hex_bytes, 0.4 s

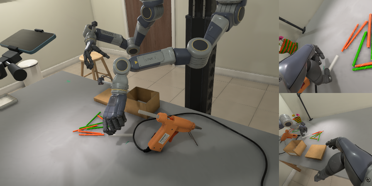R -250 409 1099, 65 59 -48, -60 0 -80, 96, tips 15 -12 123, 21 106 124, 4 107 126, -12 107 122, -28 104 102. L -127 520 640, 18 98 -10, 50 0 87, 19, tips 16 -23 106, 17 -71 107, 6 -43 74, -10 -40 66, -21 -39 60. Camera 551, -5 50 87, 100 9 0

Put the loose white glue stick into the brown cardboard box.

8008008008008008000008008008008008008008008008008008008008008008008087FA823800800800CDD800800800800800800800800800800800800800800800
